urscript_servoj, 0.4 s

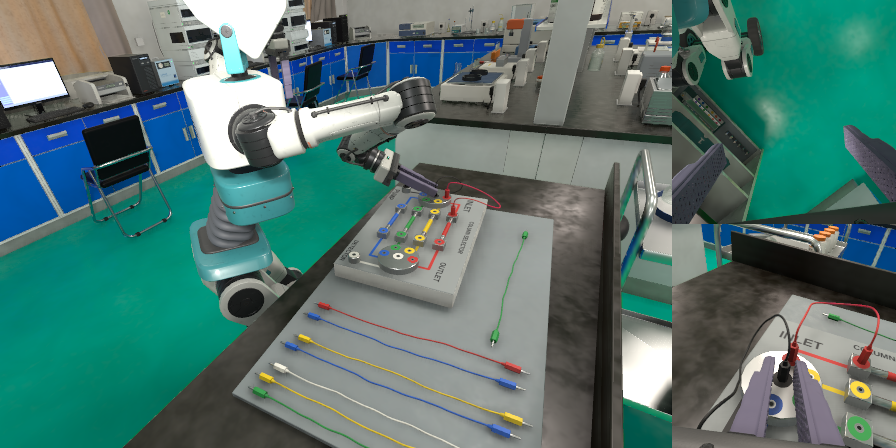R joints 101 22 -126 123 -139 108 143, 495 -230 87, 70 -53 -47, -60 -80 0, 21. L joints 158 73 -112 123 -49 115 -124, 260 320 306, 0 0 -100, 0 100 0, 128. Torso joints 304. Base. Camera -91 -968 558, 31 79 -52, 91 -41 -8
servoj([1.7553, 0.3916, -2.2010, 2.1517, -2.4175, 1.8796, 2.5021]) # right
rq_move(214) # right
servoj([2.7530, 1.2750, -1.9512, 2.1512, -0.8497, 2.0051, -2.1645]) # left
rq_move(0) # left
set_torso([0.304])
set_base([0.000, 0.000, 0.0000])

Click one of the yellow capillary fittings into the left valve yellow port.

servoj([1.9867, 0.3807, -2.1127, 2.3059, -2.1230, 1.8821, 2.5280]) # right
servoj([2.7534, 1.2747, -1.9508, 2.1524, -0.8487, 2.0047, -2.1630]) # left
set_base([0.000, 0.000, -0.0001])
